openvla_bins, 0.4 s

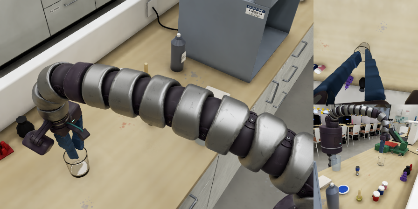R -267 157 1051, 3 64 77, -39 72 -57, 16. Camera 1005, 0 -70 -72

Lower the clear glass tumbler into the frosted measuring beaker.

125 124 131 128 125 123 35
